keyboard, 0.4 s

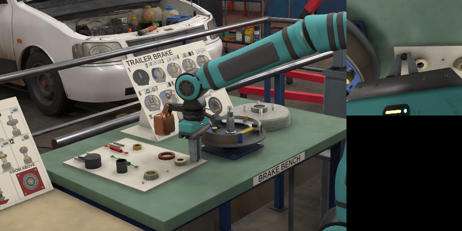R 34 642 1618, 0 100 0, -50 0 -87, 17. Camera 1466, -2 30 95, 100 5 0

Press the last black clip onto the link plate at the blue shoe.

> d5 r54 w2 e7 x16
